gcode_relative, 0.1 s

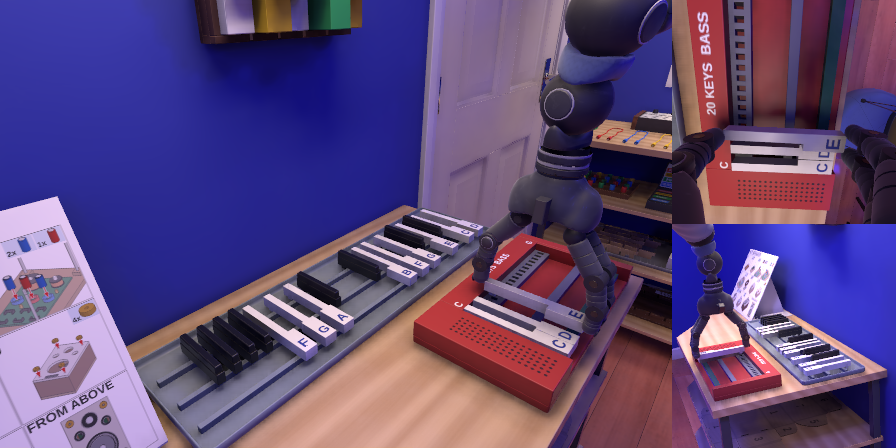R 631 -201 75, 0 3 -100, -100 -4 0, 139, tips 0 -81 177, 15 80 179, -15 81 179. Base. Camera 442 356 438, 66 -61 -43, -69 -72 -3

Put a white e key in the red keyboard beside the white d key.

G91 G1 X0.5 Y0.5 Z-3.5 A0.0 B0.0 C0.0 S124.1
